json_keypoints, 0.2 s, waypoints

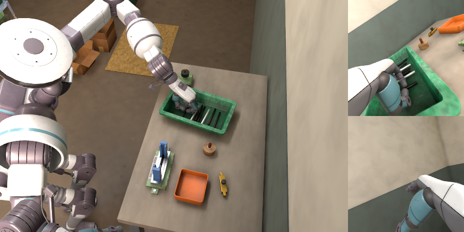R 404 -606 328, 85 5 -53, 27 -90 35, 119, tips 21 -14 152, 30 130 154, 6 130 155. L 688 78 3, 8 -6 -99, -85 52 -10, 0, tips 24 -45 133, 28 -69 135, 9 -54 92. Base. Camera 488 -842 1122, 10 62 -78, 99 -15 0
{"right": {"points": [302.2, -611.5, 391.8, 385.2, -543.6, 303.9, 422.2, -668.6, 352.2], "thumb": [21.3, -13.6, 151.9], "index": [29.9, 129.6, 153.6], "middle": [5.7, 130.2, 154.5]}, "left": {"points": [677.9, 85.3, 122.3, 679.4, 83.7, 1.9, 696.3, 73.3, 4.0], "thumb": [24.0, -44.9, 132.5], "index": [27.6, -69.5, 135.3], "middle": [8.8, -54.0, 91.8]}, "base": [0.0, 0.0, 0.000]}

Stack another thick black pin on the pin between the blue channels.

{"right": {"points": [302.4, -611.5, 391.8, 385.5, -543.6, 304.0, 422.4, -668.6, 352.2]}, "left": {"points": [677.8, 85.3, 122.9, 679.3, 83.8, 2.5, 696.2, 73.4, 4.5], "thumb": [24.8, -46.9, 131.8], "index": [28.2, -66.3, 133.6], "middle": [8.8, -53.4, 87.9]}, "base": [0.1, 0.2, 0.000]}
